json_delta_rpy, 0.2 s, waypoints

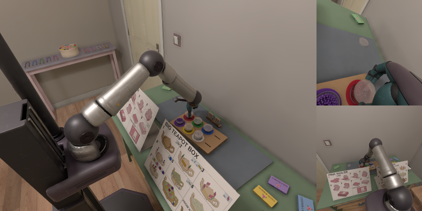R 670 137 72, 0 1 -100, 62 78 1, 48, tips 15 16 125, 24 79 126, 6 79 125, -11 43 56, -22 42 51. Base. Camera 113 -509 816, 36 70 -62, 86 -50 -7

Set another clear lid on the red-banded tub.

{"arm": {"position": {"x": -0.3, "y": 0.6, "z": -5.9}, "grip": 0.35, "thumb": {"thumb_x": 0.0, "thumb_y": 3.0, "thumb_z": 0.0}, "index": {"index_x": 0.0, "index_y": -2.0, "index_z": 0.0}, "middle": {"middle_x": 0.0, "middle_y": -2.0, "middle_z": 0.0}, "ring": {"ring_x": -0.2, "ring_y": 0.3, "ring_z": -0.2}, "little": {"little_x": 0.4, "little_y": 0.0, "little_z": 0.0}}, "base": {"forward": -0.1, "left": 0.0, "turn_left": 0.0}}
